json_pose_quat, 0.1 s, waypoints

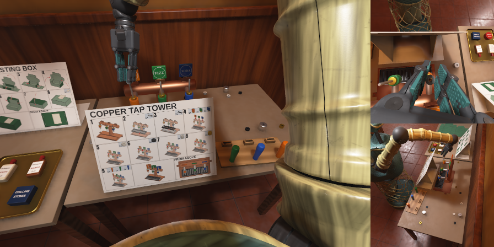R 716 -61 1025, -36 24 -90, 56 83 0, 21. Base. Camera 125 -33 1321, 66 -29 -69, -40 -92 0
{"arm": {"position": [0.716, -0.061, 1.025], "rotation": [0.214, -0.285, -0.932, -0.065], "gripper": 0.021}, "base": [0.000, 0.000, 0.000]}

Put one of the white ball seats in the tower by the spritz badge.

{"arm": {"position": [0.717, -0.061, 1.009], "rotation": [0.210, -0.281, -0.934, -0.066], "gripper": 0.000}}
